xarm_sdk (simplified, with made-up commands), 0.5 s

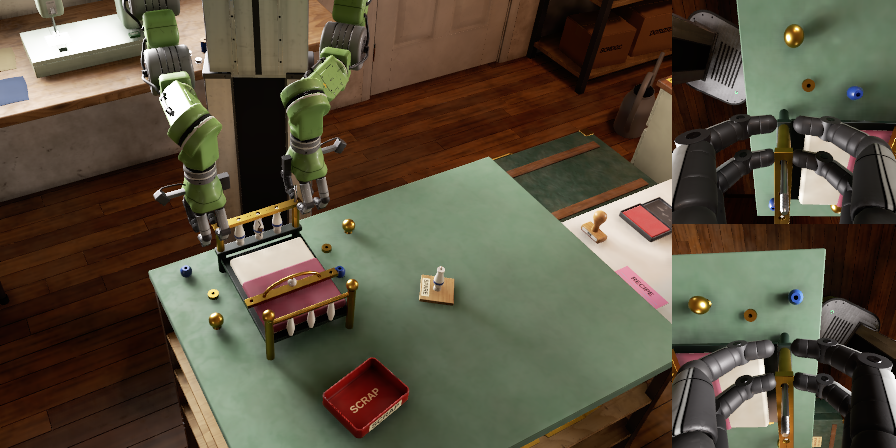R 458 -82 119, 0 0 -100, -90 -43 0, 14, tips 18 -16 131, 18 14 131, -18 16 131, -18 -15 131. L 366 113 118, 0 0 -100, 90 43 0, 14, tips 18 15 131, 18 -14 131, -18 -16 131, -18 16 131. Base. Camera 1484 98 1117, -72 5 -69, 4 100 3
right.set_servo_cartesian([458.2, -81.8, 118.9, -179.8, 0.1, -64.7])
right.set_gripper_position(92)
right.move_thumb(18.1, -15.7, 131.0)
right.move_index(18.4, 13.9, 130.9)
right.move_middle(-18.4, 15.6, 131.4)
right.move_ring(-18.4, -15.4, 131.5)
left.set_servo_cartesian([365.8, 112.5, 117.9, 179.8, -0.1, 115.3])
left.set_gripper_position(91)
left.move_thumb(18.2, 15.4, 130.6)
left.move_index(18.4, -14.1, 130.5)
left.move_middle(-18.4, -15.5, 131.0)
left.move_ring(-18.4, 15.6, 131.1)
base.move(0.0, 0.0, 0.0)

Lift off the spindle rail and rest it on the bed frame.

right.set_servo_cartesian([458.4, -82.0, 118.5, -179.9, 0.1, -64.7])
right.set_gripper_position(50)
right.move_thumb(18.1, -17.2, 128.2)
right.move_index(18.4, 6.7, 126.8)
right.move_middle(-18.4, 6.0, 125.9)
right.move_ring(-18.4, -5.8, 125.9)
left.set_servo_cartesian([366.9, 112.7, 117.4, 179.9, -0.1, 115.3])
left.set_gripper_position(56)
left.move_thumb(18.2, 18.2, 128.5)
left.move_index(18.4, -5.8, 126.6)
left.move_middle(-18.4, -6.4, 126.1)
left.move_ring(-18.4, 7.1, 126.5)
